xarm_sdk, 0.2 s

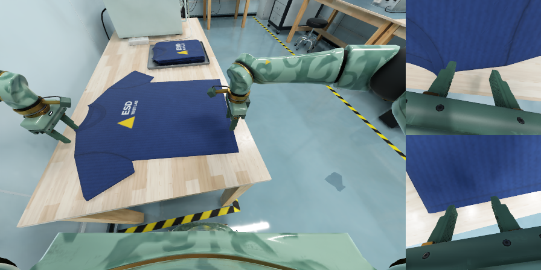R 525 -111 65, 0 0 -100, 100 8 0, 56. L 468 508 61, 0 0 -100, -100 -8 0, 55. Base. Head 0 56. Camera 171 0 483, 57 0 -82, 0 -100 0
right.set_servo_cartesian([524.9, -111.1, 64.8, -179.9, -0.3, 94.6])
right.set_gripper_position(429)
left.set_servo_cartesian([467.7, 508.0, 61.1, 179.8, -0.1, -85.3])
left.set_gripper_position(427)
base.move(0.0, 0.0, 0.0)
head.move(0.1, 55.5)

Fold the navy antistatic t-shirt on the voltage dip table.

right.set_servo_cartesian([525.4, -113.0, 47.3, -180.0, -0.4, 94.7])
left.set_servo_cartesian([467.2, 506.3, 43.5, 179.7, -0.5, -84.8])
base.move(-0.1, 0.1, 0.0)
